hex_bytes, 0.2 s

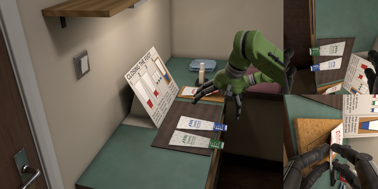R 391 741 1428, -86 41 30, -39 -91 14, 0, tips 19 -8 147, 18 8 148, -18 8 148, -18 -8 147. L 222 508 858, -24 93 28, -91 -32 27, 126, tips 19 74 147, 18 -74 146, -18 -74 146, -18 74 146. Base. Camera 1572, -3 46 89, 100 6 0

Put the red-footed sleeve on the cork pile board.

7FD8098199CE7FE7FEF5A8007D77F88008277FA8008297F98007DD7F8800800800800800800000800800800800800800800800800800800800800800800
